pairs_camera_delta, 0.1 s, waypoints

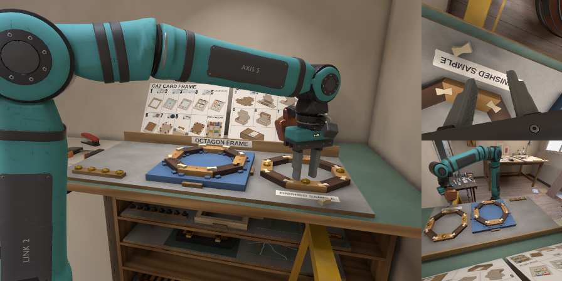R 237 83 664, -1 96 27, -94 8 -34, 39. Base. Camera 338, 1 -96 -26

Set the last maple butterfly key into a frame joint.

position x=+49 y=+34 z=-13 rotation rx=-0.4 ry=-2.3 rz=-1.1 | base forward=+0 left=+0 turn_left=+0.0
